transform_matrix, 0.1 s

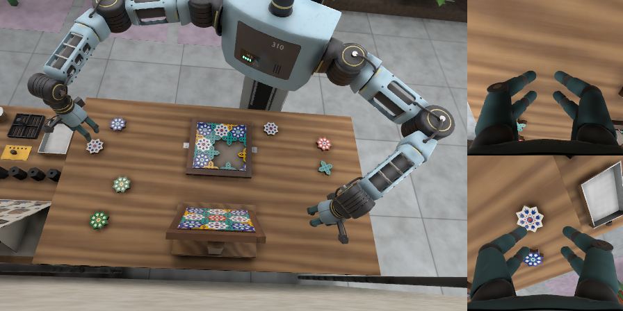R 523 -463 76, -1 0 -100, -10 -100 0, 53, tips 19 -35 131, 19 34 131, -19 34 131, -19 -34 131. L 434 386 72, 0 0 -100, 52 -85 0, 26, tips 19 21 131, 19 -21 131, -19 -22 131, -19 21 131. Base. Camera 738 144 897, -41 -12 -91, -44 90 8
right matrix: 0.995 -0.096 -0.006 0.523 -0.096 -0.995 0.000 -0.463 -0.006 0.000 -1.000 0.076; gripper: 0.053; thumb: 0.019 -0.035 0.131; index: 0.019 0.034 0.131; middle: -0.019 0.034 0.131; ring: -0.019 -0.034 0.131
left matrix: 0.854 0.520 -0.004 0.434 0.520 -0.854 -0.002 0.386 -0.004 0.000 -1.000 0.072; gripper: 0.026; thumb: 0.019 0.021 0.131; index: 0.019 -0.021 0.131; middle: -0.019 -0.022 0.131; ring: -0.019 0.021 0.131
base: 0.000 0.000 0.000

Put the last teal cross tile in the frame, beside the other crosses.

right matrix: 0.995 -0.096 -0.005 0.521 -0.096 -0.995 0.000 -0.462 -0.005 0.001 -1.000 0.076; thumb: 0.019 -0.034 0.131; index: 0.019 0.035 0.131; middle: -0.019 0.035 0.131; ring: -0.019 -0.035 0.131
left matrix: 0.854 0.520 -0.002 0.433 0.520 -0.854 -0.001 0.387 -0.002 0.000 -1.000 0.073; index: 0.019 -0.020 0.131
base: -0.019 -0.022 0.053
